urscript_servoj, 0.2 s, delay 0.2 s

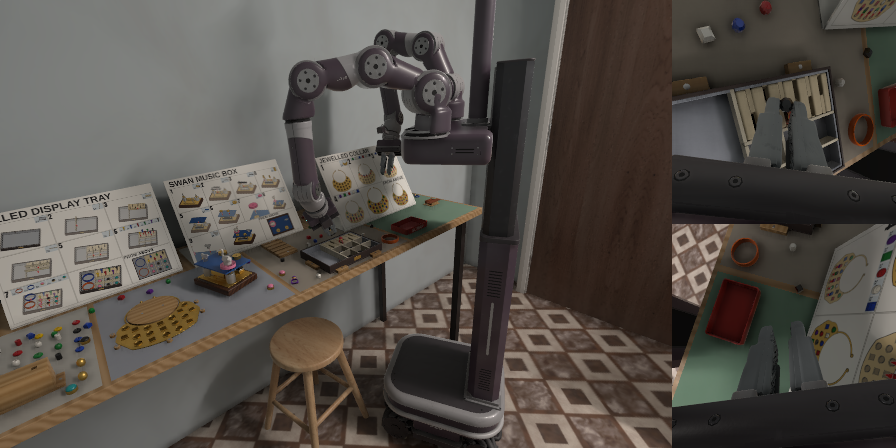R joints 15 26 40 124 90 33 -19, 265 -117 194, -1 57 -82, 100 0 -1, 15. L joints 32 64 20 97 -117 -38 -140, 355 229 79, 4 -62 -78, -70 -58 42, 11. Torso joints 903. Base. Camera -114 1151 497, 41 -84 -36, -91 -41 -7
servoj([0.2687, 0.4590, 0.7025, 2.1722, 1.5767, 0.5838, -0.3336]) # right
rq_move(214) # right
servoj([0.5608, 1.1255, 0.3473, 1.6866, -2.0396, -0.6606, -2.4358]) # left
rq_move(225) # left
set_torso([0.903])
set_base([0.000, 0.000, 0.0000])

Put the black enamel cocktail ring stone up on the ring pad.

servoj([0.2699, 0.4590, 0.7026, 2.1723, 1.5758, 0.5842, -0.3340]) # right
servoj([0.3879, 1.0805, 0.3972, 1.6659, -2.1803, -0.6455, -2.8050]) # left
rq_move(255) # left
set_base([0.000, 0.000, 0.0001])
